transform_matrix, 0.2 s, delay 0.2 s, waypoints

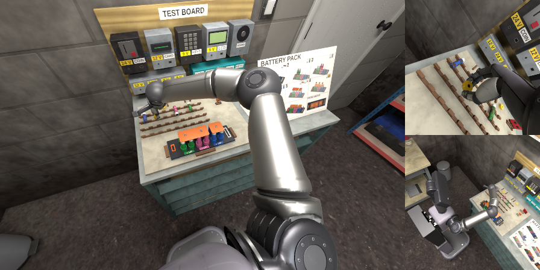R 619 -49 932, 0 0 -100, 100 7 0, 17, tips 13 25 104, 20 56 105, 5 54 105, -8 36 46. Base. Head -25 52. Camera 120 -33 1385, 56 -26 -79, -42 -91 0
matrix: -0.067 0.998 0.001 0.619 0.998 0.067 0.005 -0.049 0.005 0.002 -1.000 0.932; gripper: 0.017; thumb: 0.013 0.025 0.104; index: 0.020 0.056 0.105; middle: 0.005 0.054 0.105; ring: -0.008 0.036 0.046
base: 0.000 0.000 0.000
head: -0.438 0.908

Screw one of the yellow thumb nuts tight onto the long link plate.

matrix: -0.326 0.945 -0.005 0.516 0.945 0.326 0.024 -0.100 0.024 0.003 -1.000 0.959; gripper: 0.003; thumb: 0.014 0.033 0.102; index: 0.019 0.052 0.104; middle: 0.005 0.052 0.104; ring: -0.008 0.035 0.047
